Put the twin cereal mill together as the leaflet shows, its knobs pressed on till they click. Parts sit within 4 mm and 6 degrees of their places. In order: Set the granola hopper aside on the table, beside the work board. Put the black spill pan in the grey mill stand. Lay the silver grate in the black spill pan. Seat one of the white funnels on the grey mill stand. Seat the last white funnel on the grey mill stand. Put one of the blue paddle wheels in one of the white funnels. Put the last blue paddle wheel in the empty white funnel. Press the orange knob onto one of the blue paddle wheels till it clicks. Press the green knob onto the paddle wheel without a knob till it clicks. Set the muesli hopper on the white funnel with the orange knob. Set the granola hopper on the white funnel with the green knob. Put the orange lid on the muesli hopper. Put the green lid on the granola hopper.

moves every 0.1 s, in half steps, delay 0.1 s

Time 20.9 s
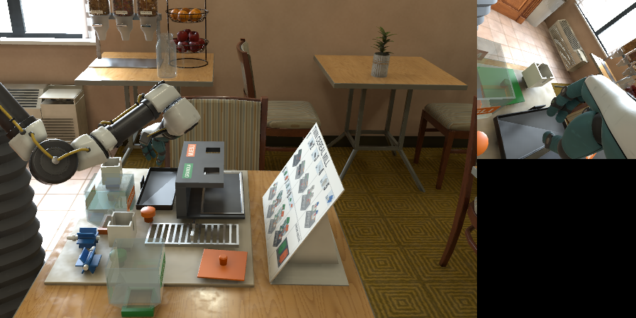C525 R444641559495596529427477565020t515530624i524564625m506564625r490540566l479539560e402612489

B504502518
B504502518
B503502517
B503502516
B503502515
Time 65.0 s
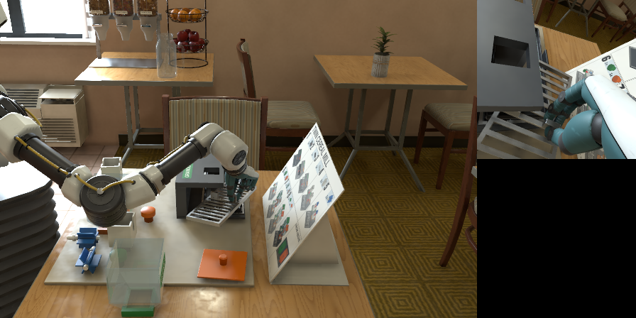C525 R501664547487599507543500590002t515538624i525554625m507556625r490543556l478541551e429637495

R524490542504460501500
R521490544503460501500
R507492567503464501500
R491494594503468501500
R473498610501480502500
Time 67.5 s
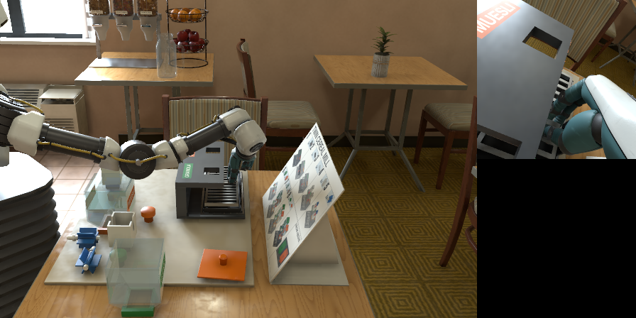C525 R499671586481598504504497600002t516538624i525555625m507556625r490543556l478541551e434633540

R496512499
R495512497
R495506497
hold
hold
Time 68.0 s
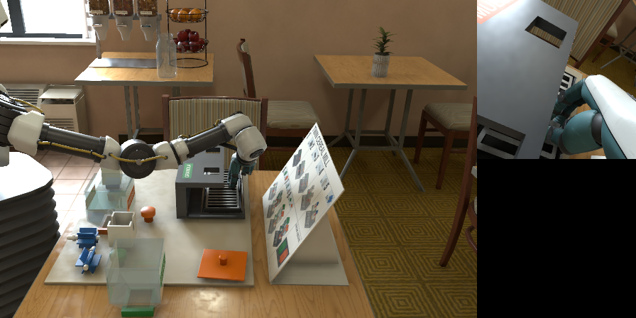C525 R499675586481598504503496600002t516538624i525555625m507556625r490543556l478541551e434633540

hold
Rt502513496i498493498m499495498
R496492499t501500500i500499500m500499500
Rt500498500i500502500m500502500
R496490499t500496500i500504500m500504500
R496476499t500493500i500511500m500509500r500499502l500499501
R497456499t500493500i499509500m500507500r500497503l501497503
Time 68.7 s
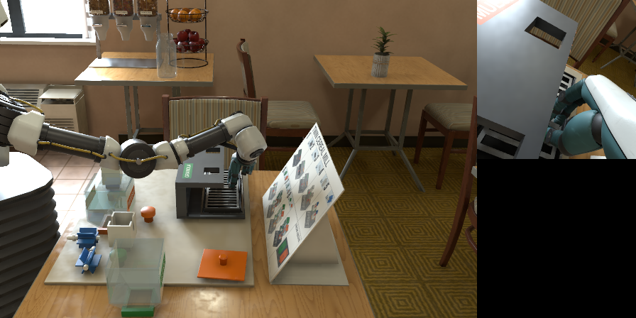C525 R499674587480598504503496600009t516534625i525558626m507559625r490543556l478541551e434632540

R500432500t500496500i499505500r500498506l501498505
R500414500499500498500r500499504
R498400501r500500503
R495392497r500500502l500501503
R494388494502500499500r500500502l500500504
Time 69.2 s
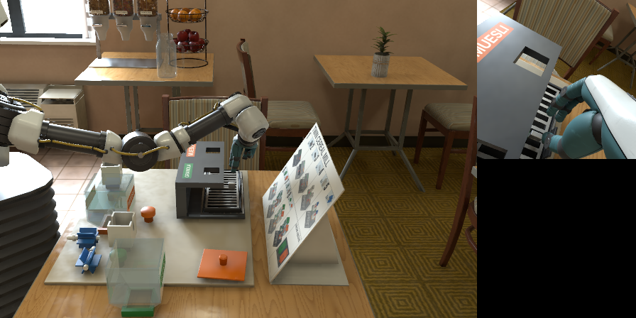C525 R500655587481598504503496600021t516529625i524565626m507565625r490540562l479539556e436624541

R491392486504498499500t499501500r500500502l500500502
R481424468509496495500r500500502l500500501
R469454449514494491500r500500502l500500501
R455480439514490491500t500498500i500502500m499502500
R431486443508484493500
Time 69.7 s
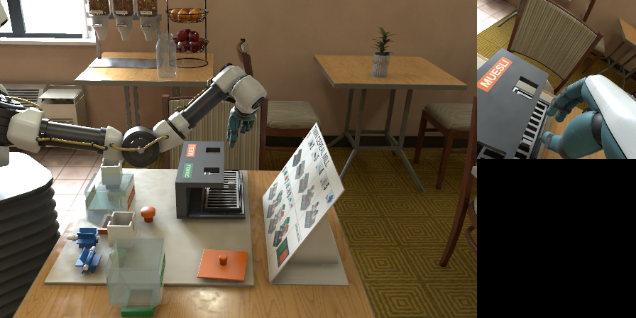C525 R497635579486598511500489599020t515529625i524565626m507565625r490540565l478539559e438627528

R407494453503476497500
R393498463497472499500
R391500470494472502500
R389500475491470505500
R391506477487472506500
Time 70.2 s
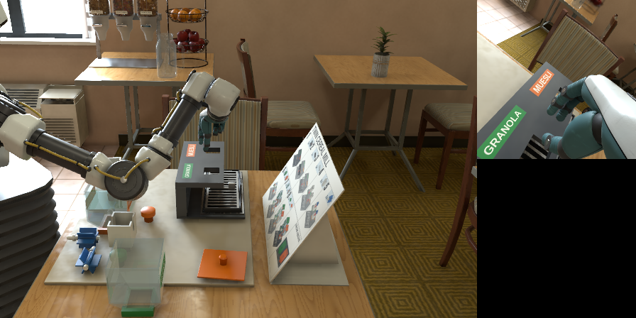C525 R473635569487599507479490597024t515527625i524567626m506567625r490540566l478539560e433634504

R403518479487474506500
R423532483491480505500
R455540492495488504500
R480536496
R494520500
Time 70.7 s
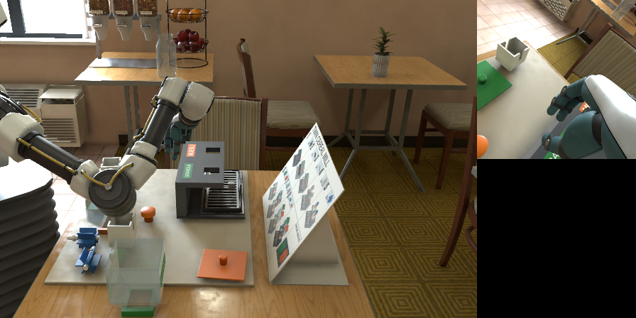C525 R455642564484599497463497593024t515527625i524567626m506567625r490540566l478539560e429635493

hold
hold
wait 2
R498496501
R499496503
hold
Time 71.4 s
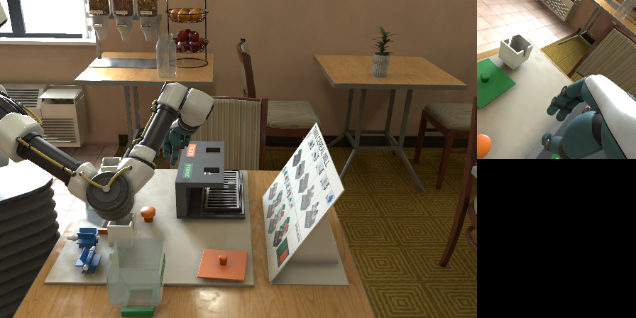C525 R455644564483599497463497593024t515527625i524567626m506567625r490540566l478539560e429635493

hold
hold
R497494499
R497482499e497488499
R497464499502500499500e495474504
R496448499e494462508
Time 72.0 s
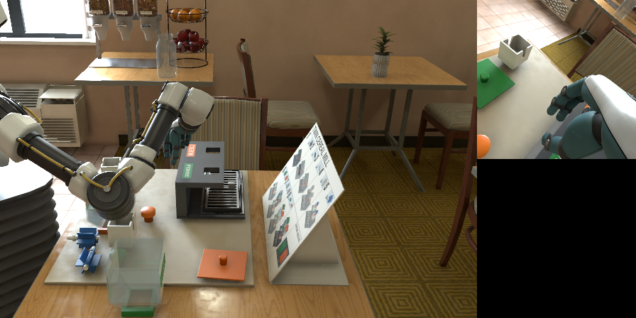C525 R455642565483599497463497593024t515527625i524567626m506567625r490540566l478539560e429633493

R496442499e496460514
R496446501e495462516
R498448501e494462515
R498454501e494462513
R498456501e493464511
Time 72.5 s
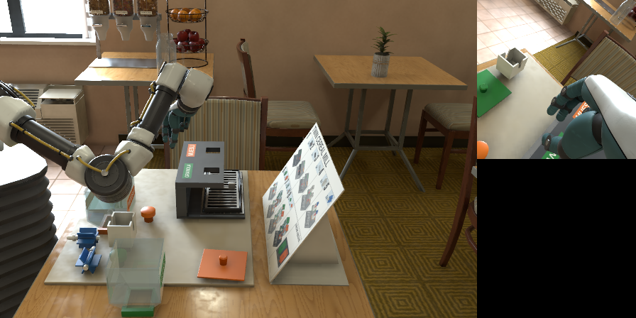C525 R455628564483599498463496593024t515527625i524567626m506567625r490540566l478539560e427622497

R498460501e493466511
R498470501e492468507
R498484501e490478503
R496496501498500501500
hold
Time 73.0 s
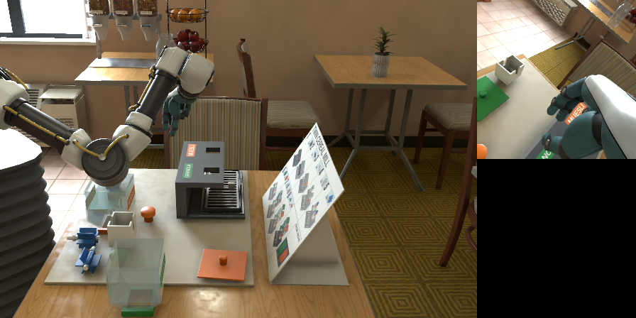C525 R455621565483599497463496593024t515527625i524567626m506567625r490540566l478539560e426616499

hold
hold
hold
B505505507
B515515520
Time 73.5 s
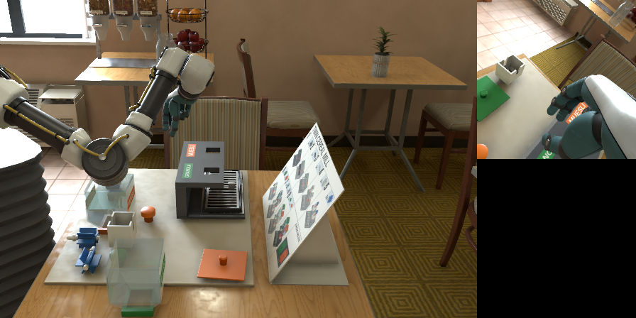C525 R455622565483598497463497593024t515527625i524567626m506567625r490540566l478539560e426617500

B526528535
B533536545
B536539550
B533535545
B525527533
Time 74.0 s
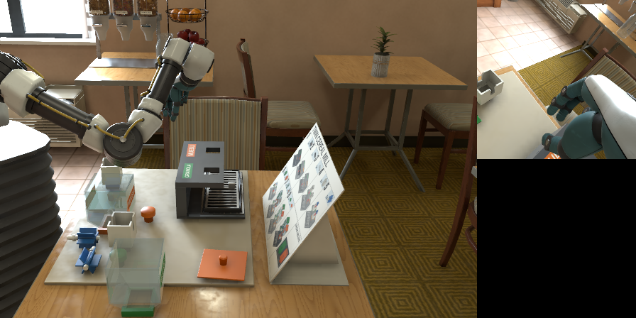C525 R449622606483598494450497587024t515527625i524567626m506567625r490540566l478539560e430617540

B512513517
B507505509
B512503513
B524508523
B534513533
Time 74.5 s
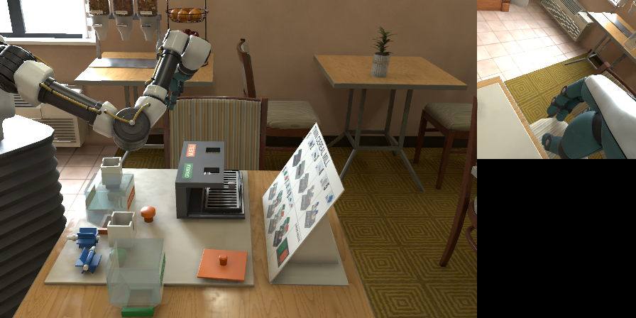C525 R447621621484599494445496583024t515527625i524567626m506567625r490540566l478539560e432616556

B540517539
B541518540
B538516537
B531512530
B519507519
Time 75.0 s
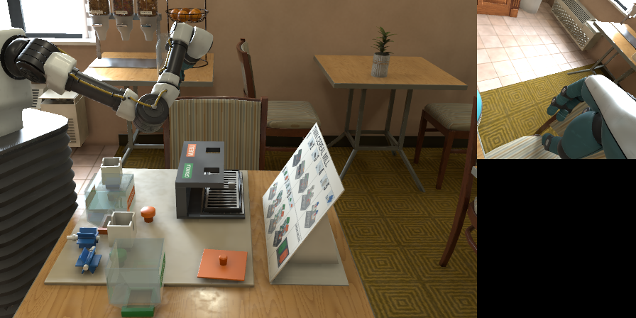C525 R442622663485598491434497575024t515527625i524567626m506567625r490540566l478539560e437616592

hold
hold
hold
R496496501
hold
